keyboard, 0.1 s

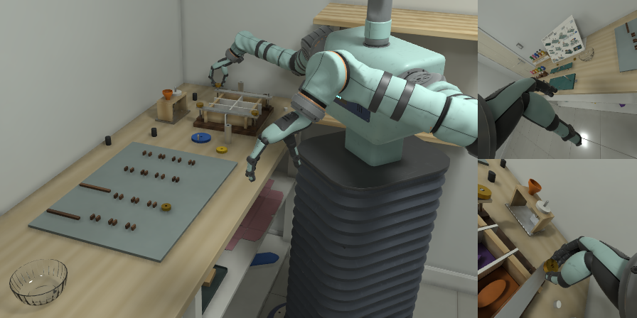R -71 728 1986, -3 100 -4, -98 -2 18, 17, tips 12 24 104, 20 55 106, 5 52 105. L 74 466 825, 0 100 0, 91 0 42, 81, tips 13 10 103, 18 -89 104, 3 -90 105. Base. Camera 828, 1 48 88, 100 -2 0

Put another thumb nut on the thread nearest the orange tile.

R> r1 s1 x15
